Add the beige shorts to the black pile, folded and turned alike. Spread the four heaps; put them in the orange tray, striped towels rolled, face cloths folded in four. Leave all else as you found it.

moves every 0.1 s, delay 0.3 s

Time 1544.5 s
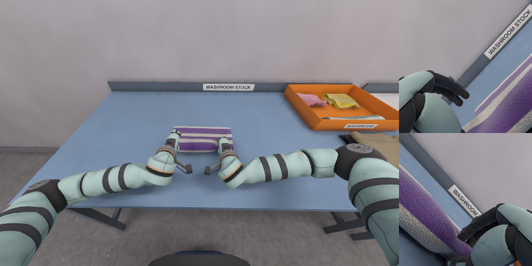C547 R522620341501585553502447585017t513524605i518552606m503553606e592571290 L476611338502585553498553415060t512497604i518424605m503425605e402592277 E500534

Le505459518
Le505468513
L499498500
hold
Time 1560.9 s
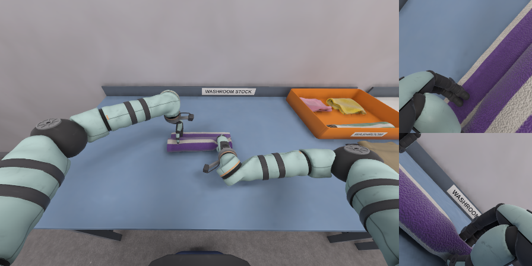C547 R521620343501585553502447585018t514524605i517554606m504555605e592573290 L476617353499592462498462408062t513499604i518425606m503425605e421559298 E500534

L500487495513500500500t500499500
L500485494511500499500
L500484494510500500500
L500485493510500500500
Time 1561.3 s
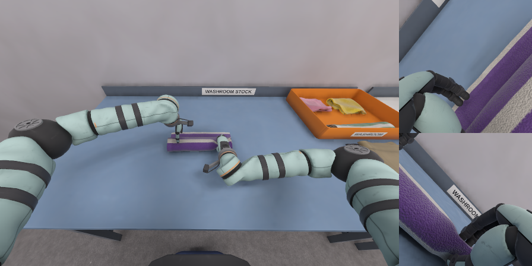C547 R521620343501585553502447585018t514524605i517554606m504555605e592573290 L476615353499598481498481402060t513498604i518425606m503425605e414557296 E500534

L500489490511500500500e491495496
L500493486513500500500
L499495484514500500500
L499497484514500500500
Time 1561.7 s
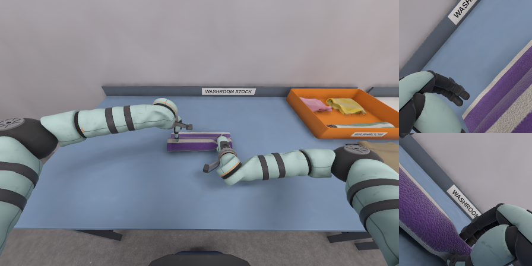C547 R521620343501585553502447585018t514524605i517554606m504555605e592573290 L476608350500600500498500400060t513497604i518425606m503425605e409555294 E500534

L500499487514500500500
L501501489514500500500
L500502490513500500500
L500504491513500499500
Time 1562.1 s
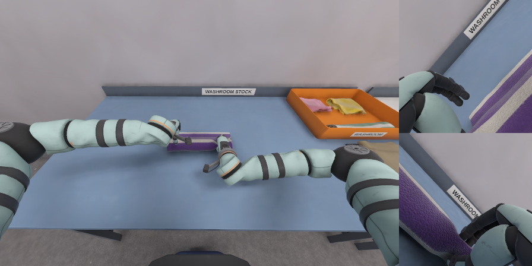C546 R521620343501585553502447585018t514524605i517554606m504555605e592573290 L475606345500598522498522402060t513497604i518425606m503425605e404555292 E500534

L500509491515500500500e499520496
L500512491516500500500e501523496
L501508494511500500500e501516497
L500503498e501506500
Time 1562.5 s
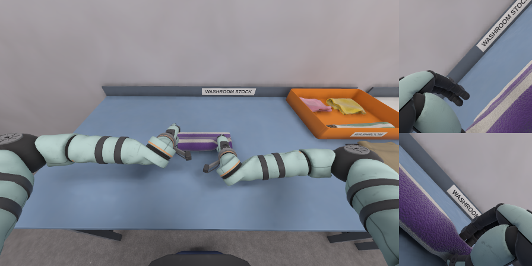C546 R521620343501585553502447585018t514524605i517554606m504555605e592573291 L475608341501591542498542409060t513497604i518425606m503425605e402562290 E500534

hold
hold
L500502499
L500506498
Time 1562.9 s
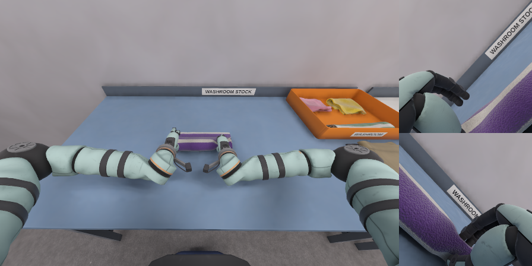C547 R521620343501585553502447585018t514524605i517554606m504555605e592572290 L475611340501585553498553415060t513497604i518425606m503425605e402568289 E500534

L501508498
L501508498
L500508498
L500508498
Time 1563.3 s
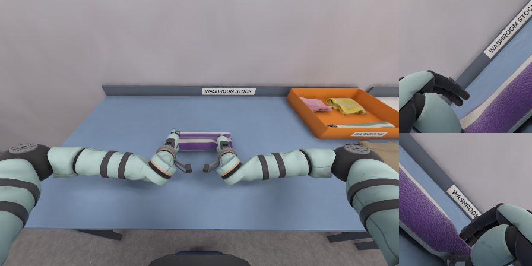C547 R521619343501585553502447585018t514524605i517554606m504555605e592572290 L475612339501585553498553415060t513497604i518425606m503425605e402569288 E500534

L500508499
L500508499
hold
hold
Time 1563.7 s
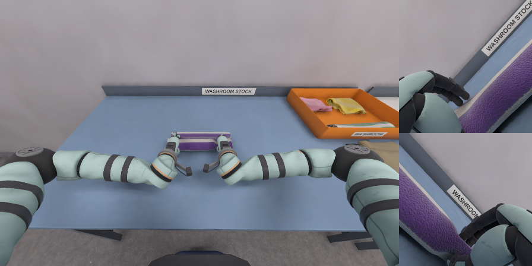C547 R521619343501585553502447585018t514524605i517554606m504555605e592572290 L475617339501585553498553415060t513497604i518425606m503425605e403572288 E500534

L500500499
hold
L500500500t500497500i500502500m500503500
L500500501t500492500i500507500m500508500
L500500502t500488500i500511500m500512500e502496502
L501500503t500488500i500511500m500512500
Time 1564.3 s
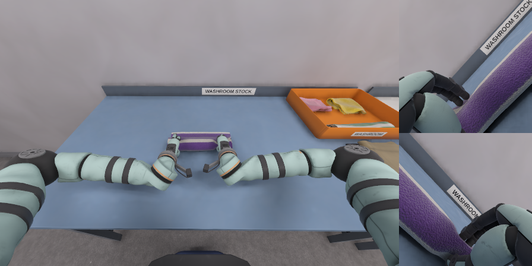C547 R521619343501585553502447585018t514524605i517554606m504555605e592573291 L475619339501585553498553415058t513495604i518425606m503425605e403573288 E500534

L501499502t500489500i500511500m500512500
L500499502t500495499i500505499m500503499
L500499502t502480495i500515497m500508498
L500500502t503467486i499523492m500512495
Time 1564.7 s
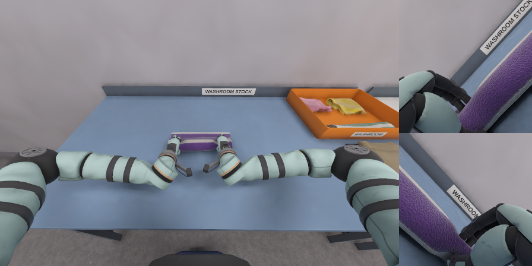C547 R521620343501585553502447585018t514524605i517554606m504555605e592573290 L475619340501585553498553415036t513484604i518436606m503436606e403572288 E500534

L500500503t504465484i499525491m500514496
L500500502t503473486m500512496
L500500502t502480491i500518494m501509498
L500500503t502484493i501515495m501508498
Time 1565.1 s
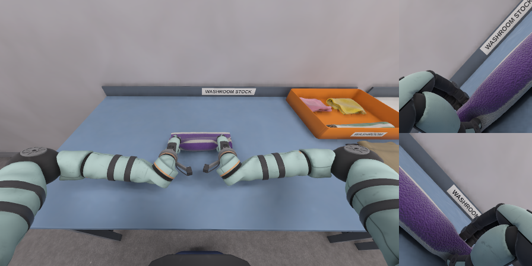C546 R521620343501585553502447585018t514524605i517554606m504555605e591573291 L475620341501585553498553415012t514469602i517445604m503444604e404572288 E500534

L500500503t501489497i501512497m501507499
L500500503t500493498i501509498m500505499
L500500503t500496499i500507498m500504499
Lt499497500i500506499m500504499
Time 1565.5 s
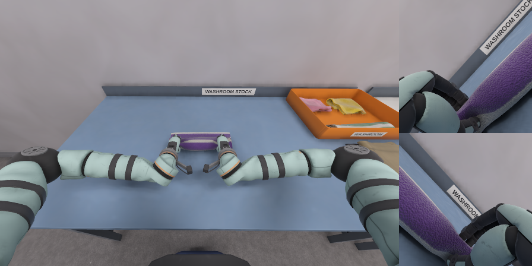C546 R521620343501585553502447585018t514524605i517554606m504555605e591573291 L475620343501585553498553415011t514469602i517446605m503445604e404572289 E500534

Lt499498500i500504499m500503499
Lt499499500i500503500m500503500
Lt499499500m500502500
Lt499499500i501502500
hold
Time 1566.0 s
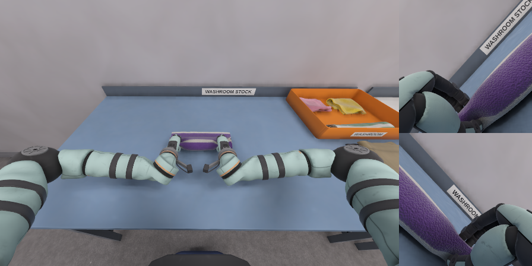C546 R521620343501585553502447585018t514524605i517554606m504555605e591573291 L476620343501585553498553415016t514474604i517446605m503445605e404572289 E500534

Lt499498500
Lt499498500
L499500499
R500500497 L499500497 B502500500
R500500493 L500500494 B506500500
R500501491 L500501492 B509500500
R500501490 L500501490 B510500500
R501500490 L499500490 B510500500
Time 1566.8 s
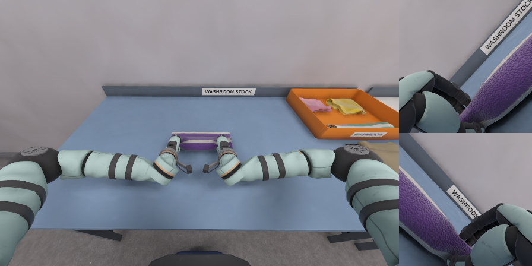C546 R521620343501585553502447585018t514524605i517554606m504555606e591573291 L475620343501585553498553415018t513476605i518446606m503445606e404572289 E500534

R500500492 L499500492e500500500 B508500500
R500501496 L500500496
hold
hold
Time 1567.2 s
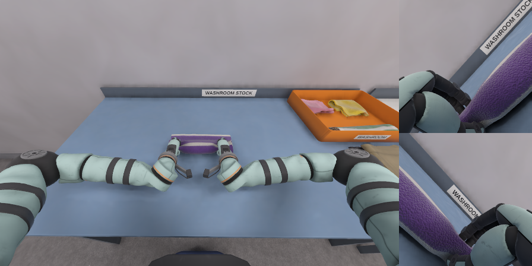C547 R521620338501585553502447585018t514524605i517554606m504555605e592575289 L475620338501585553498553415018t513476605i518446606m503445606e403574287 E500534

hold
hold
R500497502494500500500 L500497502494500500500
R501495504489500500500 L500495504489500500500
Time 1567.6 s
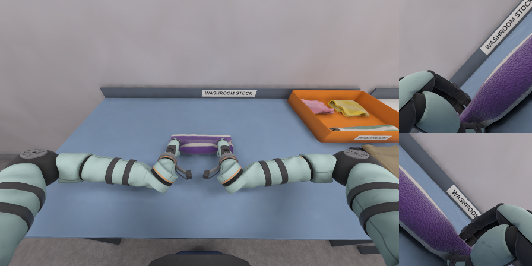C546 R521620338501585553502447585018t514524605i517554606m504555606e593575289 L475620338501585553498553415018t513476605i518446606m503445606e403573288 E500534

R501496505487500500500 L500495505487500500500
R500495505487500500500 L500495505487500500500
R500495505487500500500 L500494505487500500500
R501494505487500501500e499482505 L500494505487500500500m500502500e503482506
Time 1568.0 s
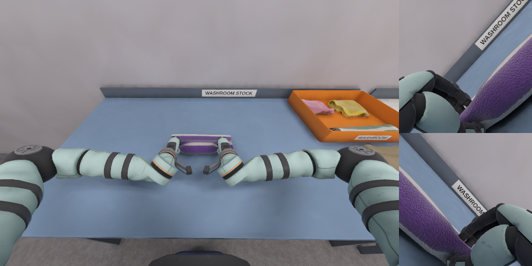C547 R521619339501590544502456590018t514524605i517553605m504555605e593573290 L475619339501590544498544410018t513477605i518446606m503446605e403571289 E500534

R501494505487500501500 L501494506488500500500e504482506
R500494505488500500500 L501494506488500500500
R500493506489500500500 L500493506488500500500
R500493506489500500500 L500493506489500501500
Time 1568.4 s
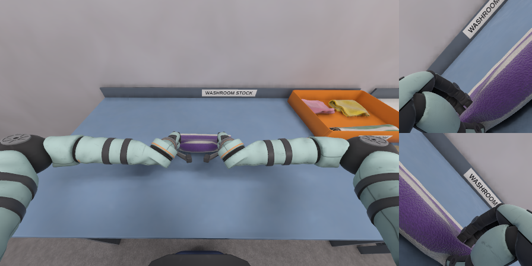C547 R522617340500597525502475597018t514523605i517553605m504554605e593565291 L475617341501597525498525403018t513477605i518447605m503447605e403563290 E500534

R500494506489500500500 L500494506489500501500
R500494506488500500500 L500494506489500500500
R500495508487500501500 L501495508488500500500
R500496510486500501500 L501496511486500500500
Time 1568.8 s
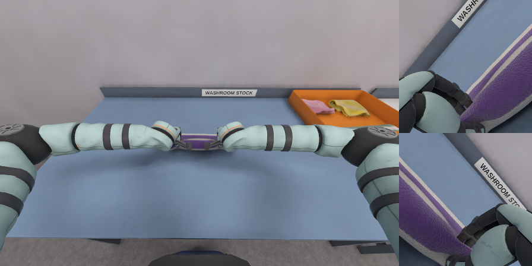C547 R522615343501600508502492600018t514523605i517553605m504554605e592560293 L475615343500600508498508400018t513477605i518447605m503447606e405557292 E500534

R501497511486500500500 L500496512485500500500
R501497511486500500500 L500497511486500500500
R500498511487500500500 L500499511487500500500
R500500511488500500500 L500500511488500500500
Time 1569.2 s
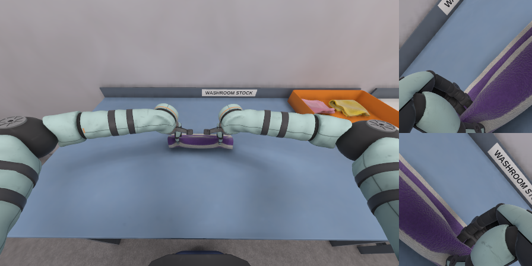C547 R521614346500599487502513599018t514524605i517553605m504554605e588557295 L476614347500599487499487401017t513477605i518447605m503447606e409554294 E500534

R500501510488500501500 L500501511488500501500
R501502510488500501500 L500501510488500501500
R501503509491500500500 L501502509491500500500
R500503507493500500500 L501503508493500500500
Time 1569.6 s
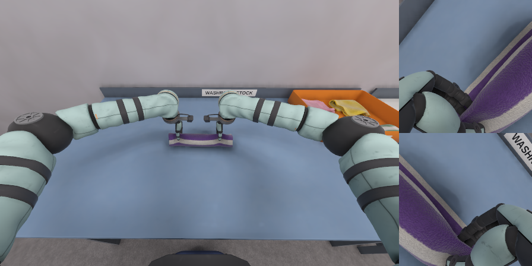C547 R522614351500594467502533594017t513524605i517553605m504554605e582556297 L476614352500594467499467406017t513477605i518447605m503447606e416554297 E500534

R500503507494500500500 L500503507494500500500
R500504507494500500500 L500504507494500500500
R500505507495500500500 L500506507495500500500
R500506507496500500500 L500506507496500501500
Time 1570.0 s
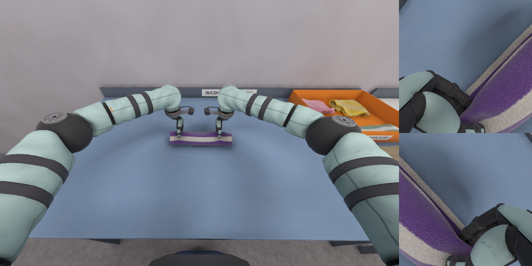C547 R522615354499589455502545589017t513524605i517553605m504554605e574557299 L476615355499589454499454411017t513477605i518447605m503447606e425555299 E500534

R500504503 L500504503
hold
hold
L499499499
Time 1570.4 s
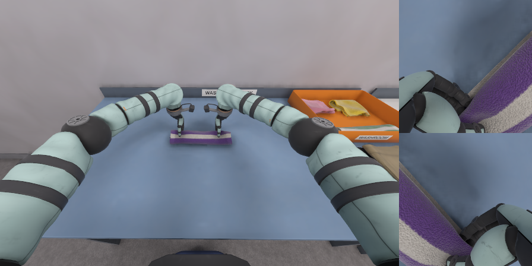C547 R522618358499584446501554584018t513523605i517552605m504554605e565560300 L476618359499584446499446416018t513477605i518447605m503447606e435558300 E500534

hold
hold
R501498499501500500500t499497500i500505501m500505501
R501498499502500500500t499487500i500515501m500515501
R500498499504500499500t500481500i500522500m500520500
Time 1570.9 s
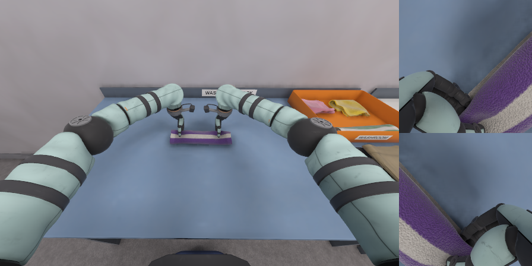C547 R522618358499585447501553585018t513523605i517552605m504554605e564560300 L476618359499585447499447415018t513477605i518447605m503447606e436559300 E500534

R500497499507500499500t500482499m500517499
R500495500509500500500t500485499i500511499 L499499498
R500495499511500501500t500490498
R500494499512500500500t500495499
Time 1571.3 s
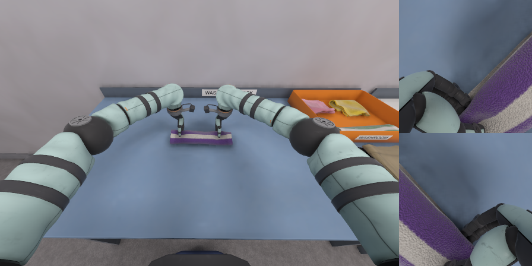C547 R522618359499586450502550586039t513514605i517565606m504566606e566560300 L476618359499585447499447415018t513478605i518447605m503447606e436559300 E500534

R500492498513500500500t500501500
R500491497514500500500t500504501
R500490496515500500500e515493496
R500487495513500500500
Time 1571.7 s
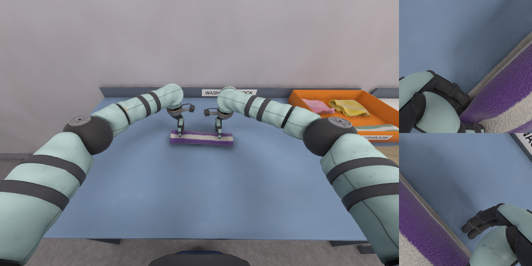C547 R522617359499593464502536593064t513499604i517575605m504575605e573558299 L476618359499585447499447415018t513478605i518447605m503447606e435558300 E500534

R500485494511500500500t500501500
R499484494510500500500
R499484493510500499500
R500489490511500499500
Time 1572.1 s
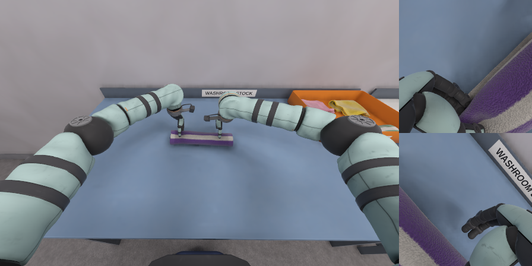C547 R522613359500599485502515599061t513503605i517575605m504575605e581555297 L476619360499585447499447415018t513478605i518447605m503447606e436559300 E500534

R500494486513500500500
R500495485514500500500
R500495486514500499500
R499499488514500499500
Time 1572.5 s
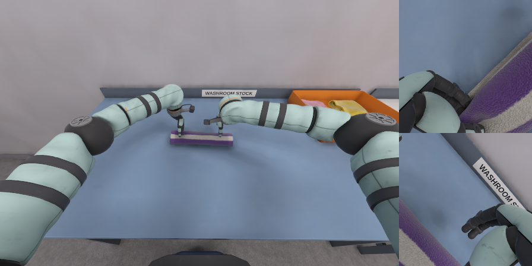C547 R522607357500600502502498600060t513503605i517575605m504575605e586553296 L476619360499585447499447415018t513478605i518447605m503447606e436559300 E500534

R499502490514500500500
R499503491513500500500
R499503491513500499500
R499508491515500499500e500518498
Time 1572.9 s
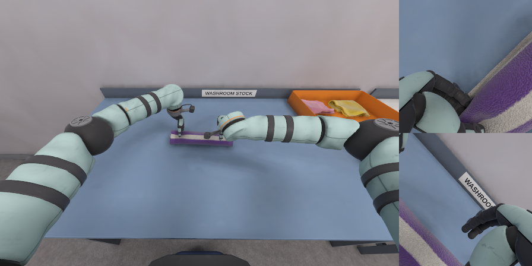C547 R522606352501597524502476597060t513503605i517576605m504575605e591555294 L476619360499585447499447415018t513478605i518447605m503447606e436559301 E500534

R500513491516500500500e499521498
R499508494511500500500
R499502498
hold
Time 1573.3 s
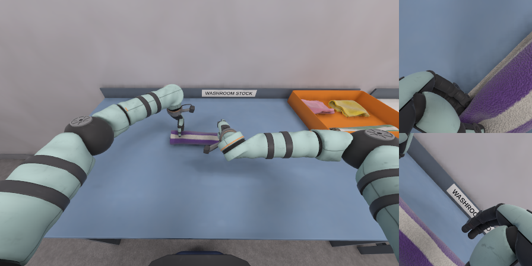C547 R522608349501589545501455589060t513503605i517576605m504575605e592562292 L476619360499585447499447415018t513478605i518447605m503447606e436559301 E500534

hold
R500502498
R500507498
R500508498
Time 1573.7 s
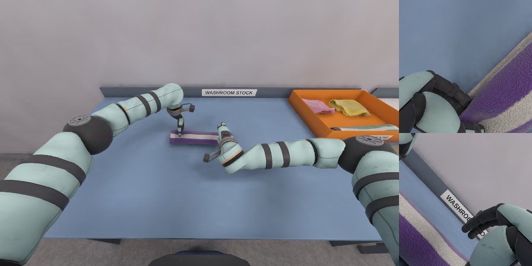C547 R521610347501585553502447585060t513503605i517576605m504575605e592566292 L476618359499585447499447415018t512478605i518447605m503447606e435558300 E500534

R500508498
R500508497
R499508497
R499508498
